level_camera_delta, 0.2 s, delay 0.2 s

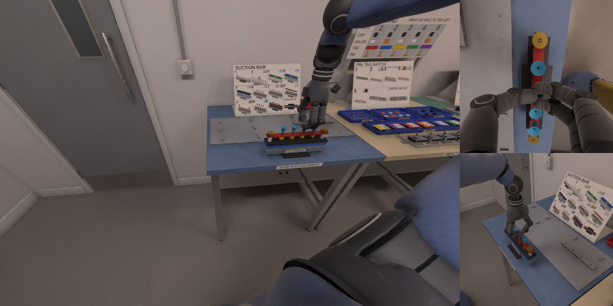R 305 310 561, 0 100 0, 10 0 -99, 0, tips 0 -10 158, 15 5 160, -15 5 160. Base. Camera 428, 0 63 78, 100 0 0

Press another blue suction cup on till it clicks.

R500508500500500500500t500500500i500500500m500501500 B500500500
